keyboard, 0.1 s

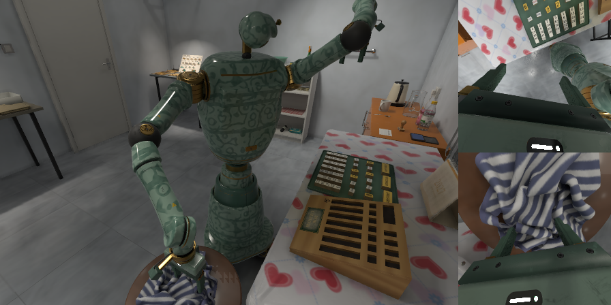R -124 647 391, 2 100 1, -86 1 51, 79. L 565 116 1095, 0 100 0, -91 0 -41, 110. Base. Camera 1369, 0 48 88, 100 1 0

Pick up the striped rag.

R> f2
